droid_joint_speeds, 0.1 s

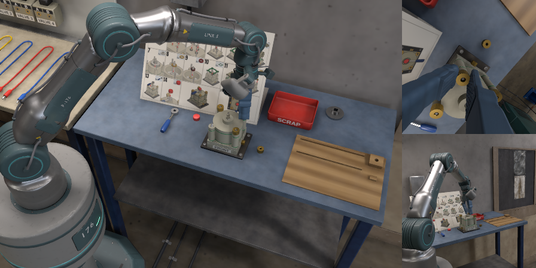R joints -43 40 75 -11 71 -152, 520 399 112, 7 -19 -98, 33 -92 20, 18. Torso joints 110. Base. Camera 730 -508 1055, -24 62 -75, 94 35 -1

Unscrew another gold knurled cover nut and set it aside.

[-0.02, 0.01, -0.01, -0.03, -0.01, -0.06, 1.00, 0.000, 0.000, 0.000, 0.00]
